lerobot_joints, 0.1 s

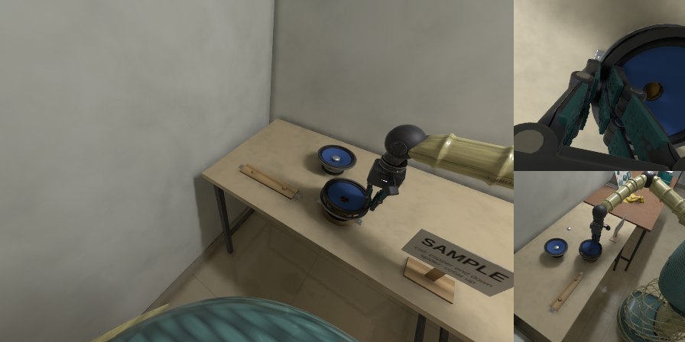R joints 102 34 76 109 97 80 -107, 681 -40 116, 0 0 -100, 0 100 0, 11. Torso joints 598. Base. Camera 120 43 652, 62 39 -68, 53 -85 0
{"j1.pos": 102.0, "j2.pos": 33.9, "j3.pos": 75.5, "j4.pos": 109.5, "j5.pos": 96.9, "j6.pos": 79.7, "j7.pos": -106.5, "grip.pos": 10, "t1.pos": 598.3, "forward.pos": 0.0, "left.pos": 0.0, "turn_left.pos": 0.0}

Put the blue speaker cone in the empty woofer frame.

{"j1.pos": 101.3, "j2.pos": 33.7, "j3.pos": 75.8, "j4.pos": 109.4, "j5.pos": 96.0, "j6.pos": 80.1, "j7.pos": -106.2, "grip.pos": 0, "t1.pos": 598.7, "forward.pos": 0.0, "left.pos": 0.0, "turn_left.pos": 0.0}
